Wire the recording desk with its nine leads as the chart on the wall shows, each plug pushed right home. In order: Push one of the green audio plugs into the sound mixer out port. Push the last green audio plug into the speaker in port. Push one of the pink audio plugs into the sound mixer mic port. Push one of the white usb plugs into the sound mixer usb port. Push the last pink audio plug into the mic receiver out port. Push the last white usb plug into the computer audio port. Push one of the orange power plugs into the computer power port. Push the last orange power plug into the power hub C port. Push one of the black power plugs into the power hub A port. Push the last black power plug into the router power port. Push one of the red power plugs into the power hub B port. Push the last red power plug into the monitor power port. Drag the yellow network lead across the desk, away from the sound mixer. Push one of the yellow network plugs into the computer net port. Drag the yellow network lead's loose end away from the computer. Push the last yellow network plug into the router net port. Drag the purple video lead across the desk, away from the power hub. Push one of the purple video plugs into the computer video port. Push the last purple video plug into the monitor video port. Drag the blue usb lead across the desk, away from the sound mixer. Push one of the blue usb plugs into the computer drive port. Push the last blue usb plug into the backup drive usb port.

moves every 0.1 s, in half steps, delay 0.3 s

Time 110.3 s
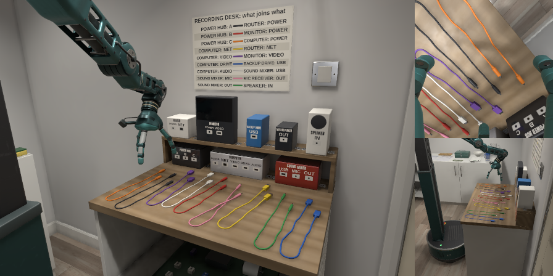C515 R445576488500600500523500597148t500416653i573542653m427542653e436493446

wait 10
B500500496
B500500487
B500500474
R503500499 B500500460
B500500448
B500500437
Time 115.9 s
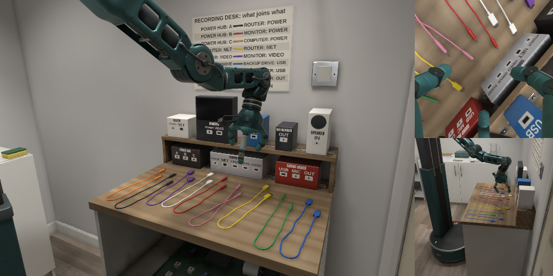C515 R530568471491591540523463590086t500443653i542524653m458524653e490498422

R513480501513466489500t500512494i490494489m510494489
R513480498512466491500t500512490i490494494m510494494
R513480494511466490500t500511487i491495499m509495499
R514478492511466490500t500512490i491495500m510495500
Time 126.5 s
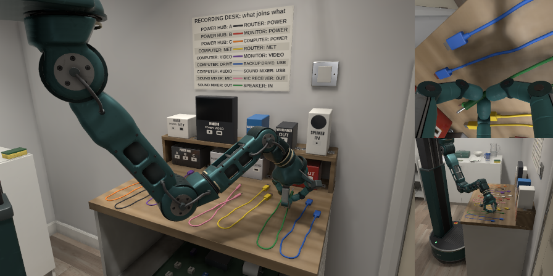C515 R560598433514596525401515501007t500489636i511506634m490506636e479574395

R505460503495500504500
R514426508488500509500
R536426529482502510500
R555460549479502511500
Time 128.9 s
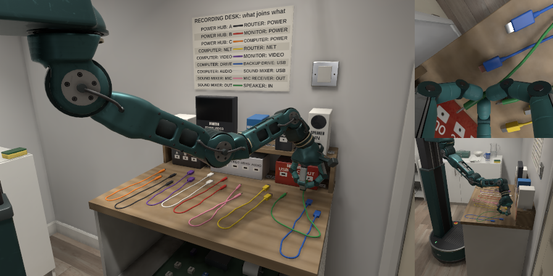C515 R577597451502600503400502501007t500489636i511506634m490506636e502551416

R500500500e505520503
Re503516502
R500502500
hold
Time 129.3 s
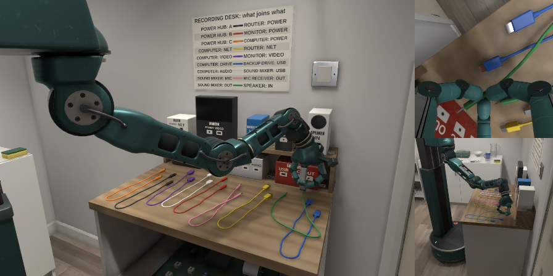C515 R577597451502600503400502501007t500489636i511506634m490506636e504557416

R500500500
hold
hold
R504508509
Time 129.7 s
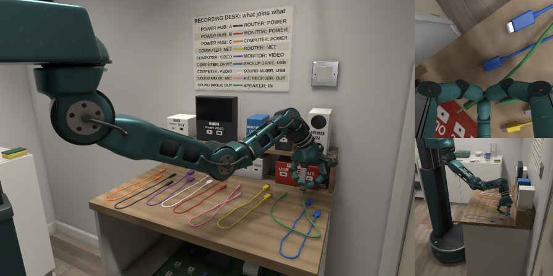C515 R577597451502600503400502501007t500489636i511506634m490506636e504559417

R510512518
R513514524498498499500
R512514523
R507510516
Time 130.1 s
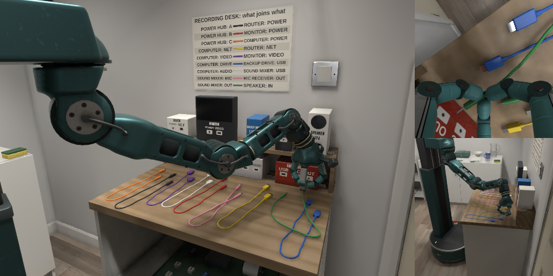C515 R578598453502600503400501501007t500489636i511506634m490506636e505557418

hold
hold
hold
R502500504
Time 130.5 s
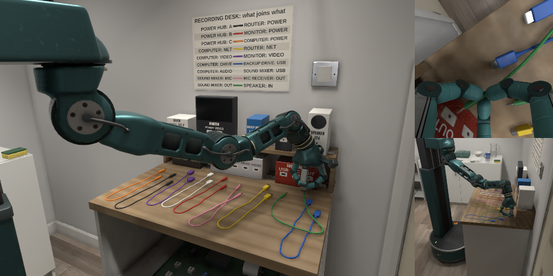C515 R579600456502600503400502500007t500489636i511506634m490506636e506553420

R505502508500498500500
R506500510502496501500
R505500508502496501500
R505500508
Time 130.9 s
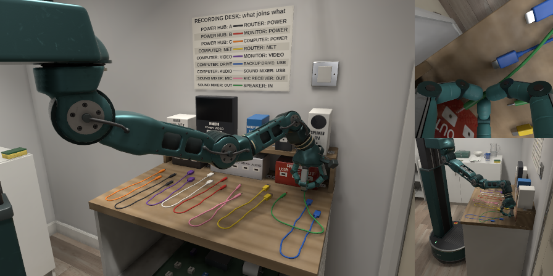C515 R580600457502600503400502500007t500489636i511506634m490506636e506551420

R505500508500498500500
R504500509
R504500509
R504500509
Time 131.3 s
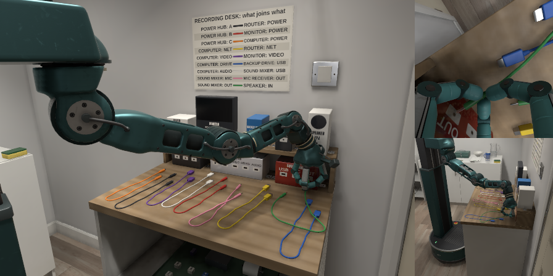C515 R581600458502600504400502498007t500489636i511506634m490506636e507549420

hold
hold
hold
R500496507498502503500
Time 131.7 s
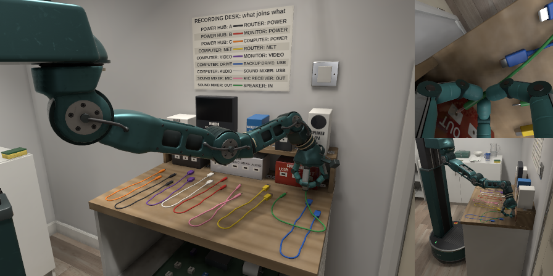C515 R581601458503600505400503497007t500489636i511506634m490506636e507550420

R500494507502502501500
R500492507502500501500
R500490504503500499500
R500488504505500499500
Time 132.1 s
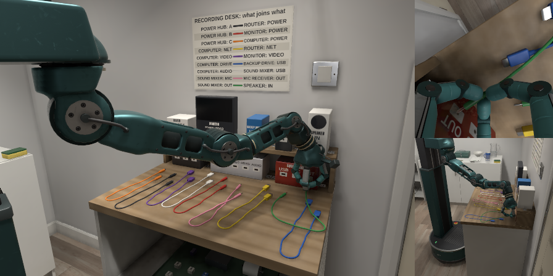C515 R582600459505600507400505498007t500489636i511506634m490506636e506551420

R500490504507500497500
R501492505507500497500
R500492504507500497500
R501494503505500499500
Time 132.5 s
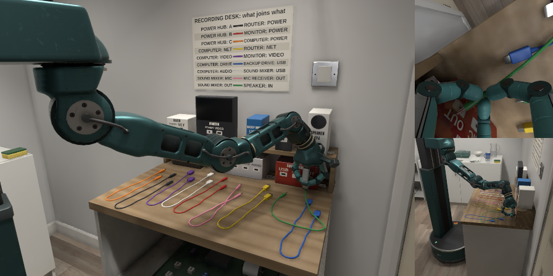C515 R582599460506599511400507498007t500489636i511506635m490506636e505554419

hold
hold
hold
R497500498
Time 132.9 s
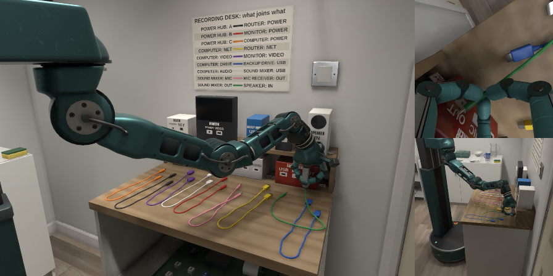C515 R582598460508598516400509498007t500489636i511506635m490506636e505557417

R495500492
R494502487
R495500485
R494500490
